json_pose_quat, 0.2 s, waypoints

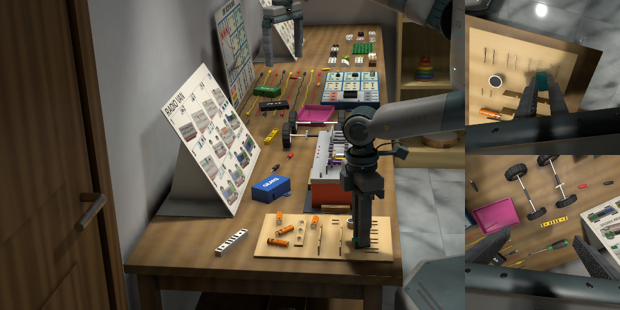R 573 -320 258, 0 0 -100, 82 58 0, 128. L 602 457 31, 0 0 -100, -3 100 0, 19. Base. Camera 1076 1739 760, -14 -92 -36, -98 18 -6
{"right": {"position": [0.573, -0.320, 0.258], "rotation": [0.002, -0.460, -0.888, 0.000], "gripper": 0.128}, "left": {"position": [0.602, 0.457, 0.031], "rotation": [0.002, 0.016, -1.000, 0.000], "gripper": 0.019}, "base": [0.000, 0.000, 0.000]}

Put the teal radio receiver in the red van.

{"right": {"position": [0.573, -0.320, 0.259], "rotation": [0.006, -0.457, -0.889, -0.006]}, "left": {"position": [0.596, 0.430, 0.082], "rotation": [0.001, 0.016, -1.000, 0.000], "gripper": 0.000}, "base": [0.000, -0.001, 0.001]}
